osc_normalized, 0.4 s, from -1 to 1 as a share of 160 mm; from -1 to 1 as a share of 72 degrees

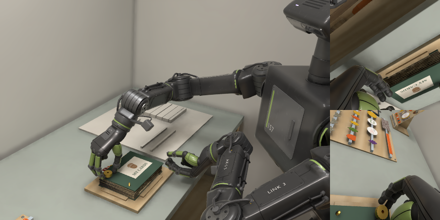R 551 -121 916, -4 2 -100, 91 42 -3, 26, tips 15 26 125, 24 67 126, 6 66 125, -9 40 63, -21 39 57. L 358 -143 938, 82 -57 0, 6 10 99, 14, tips 15 -32 124, 24 -61 125, 6 -61 125, -10 -40 66, -22 -40 59. Base. Camera 567 738 1528, -18 -89 -42, -98 17 7

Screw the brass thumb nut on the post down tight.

[0.002, 0.005, -0.002, 0.019, -0.020, 0.529, 0.46, 0.000, 0.000, 0.000, 0.000, 0.000, 0.000, 0.000, 0.000, 0.000, -0.003, 0.000, 0.013, -0.001, 0.000, 0.009, 0.002, 0.002, 0.000, 0.000, 0.000, 0.000, 0.70, 0.000, 0.000, 0.000, 0.000, 0.000, 0.000, 0.000, 0.000, 0.000, 0.000, 0.000, 0.000, 0.000, 0.000, 0.000, 0.000, 0.000, 0.000]
